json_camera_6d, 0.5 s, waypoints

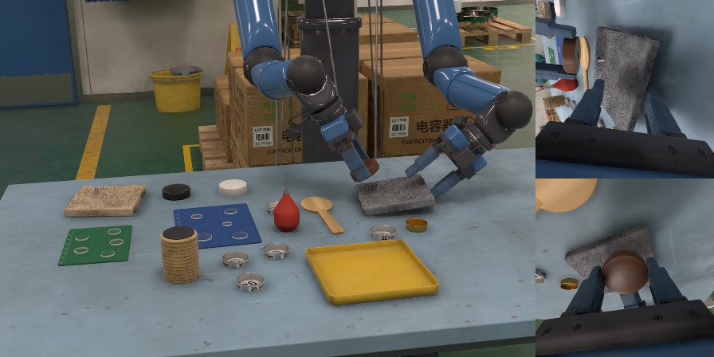R 191 -23 1559, 53 80 28, 13 -40 91, 59. L 309 8 1547, -74 63 23, 67 70 25, 55. Base. Camera 1372, -3 -94 -33
{"right": {"position": [0.191, -0.023, 1.559], "rotation": [-0.838, 0.445, 0.315, 0.127, -0.403, 0.907], "gripper": 0.059}, "left": {"position": [0.309, 0.008, 1.547], "rotation": [0.006, -0.337, 0.942, 0.673, 0.697, 0.245], "gripper": 0.055}, "base": [0.000, 0.000, 0.000]}

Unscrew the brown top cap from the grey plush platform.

{"right": {"position": [0.117, -0.039, 1.564], "rotation": [-0.826, 0.312, 0.469, 0.298, -0.465, 0.834], "gripper": 0.049}, "left": {"position": [0.330, -0.012, 1.540], "rotation": [0.006, -0.329, 0.944, 0.691, 0.684, 0.234], "gripper": 0.055}, "base": [0.000, 0.000, 0.000]}
